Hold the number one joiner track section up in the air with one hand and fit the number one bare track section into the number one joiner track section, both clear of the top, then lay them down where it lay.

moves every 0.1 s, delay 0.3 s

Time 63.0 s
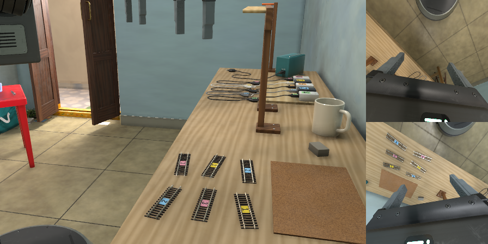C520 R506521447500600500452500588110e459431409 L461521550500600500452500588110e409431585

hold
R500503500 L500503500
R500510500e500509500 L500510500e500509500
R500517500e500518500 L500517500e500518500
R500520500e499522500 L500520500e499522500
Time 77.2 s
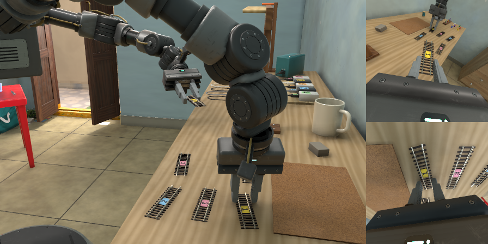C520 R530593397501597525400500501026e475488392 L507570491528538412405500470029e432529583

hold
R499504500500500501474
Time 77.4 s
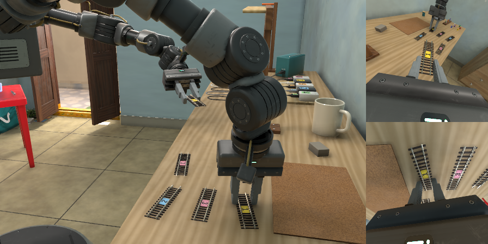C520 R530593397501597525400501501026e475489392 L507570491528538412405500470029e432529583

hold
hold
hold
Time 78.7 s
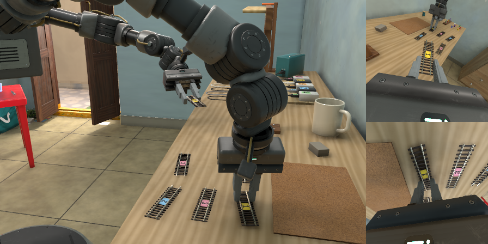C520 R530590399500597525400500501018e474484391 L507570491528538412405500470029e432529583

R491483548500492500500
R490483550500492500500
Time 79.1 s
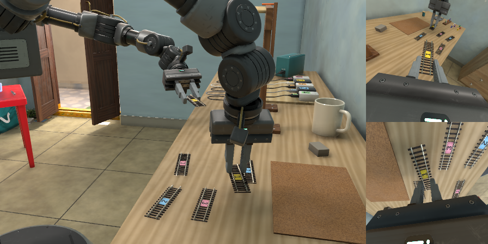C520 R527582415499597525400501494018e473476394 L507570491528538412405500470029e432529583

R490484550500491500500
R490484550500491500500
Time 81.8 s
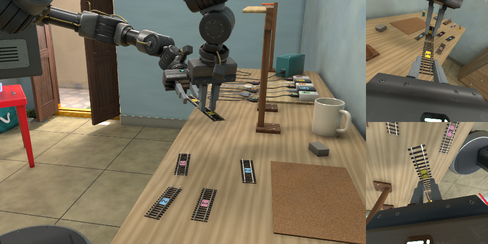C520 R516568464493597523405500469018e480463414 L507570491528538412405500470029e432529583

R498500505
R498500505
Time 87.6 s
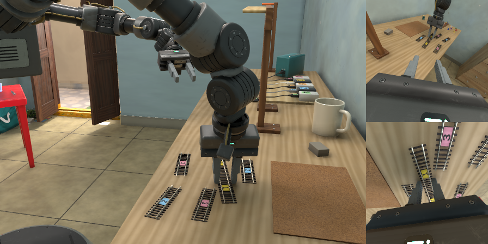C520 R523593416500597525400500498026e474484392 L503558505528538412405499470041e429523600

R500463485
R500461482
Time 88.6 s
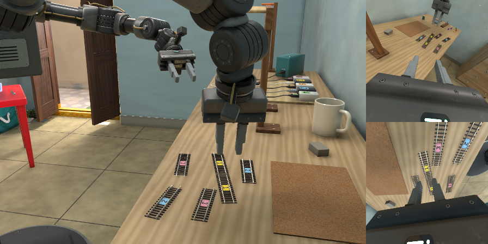C520 R523572408500597525400500498026e466473388 L503558505528538412405499470041e429523600

hold
hold
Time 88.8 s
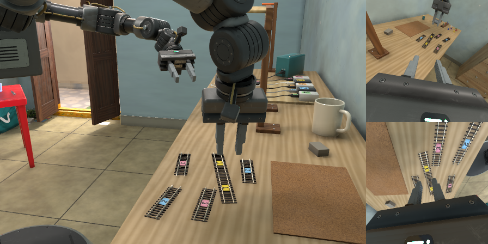C520 R523572408500597525400500498026e466473388 L503558505528538412405499470041e429523600

hold
hold
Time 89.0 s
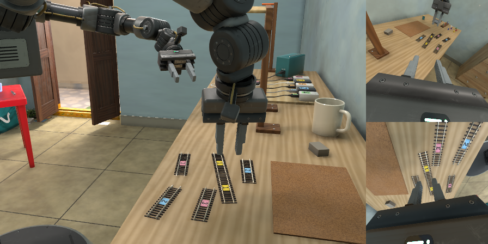C520 R523572408500597525400500498026e466473388 L503558505528538412405499470041e429523600

hold
hold
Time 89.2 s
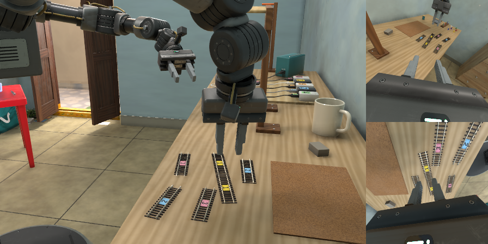C520 R523572408500597525400500498026e466473388 L503558505528538412405499470041e429523600

done
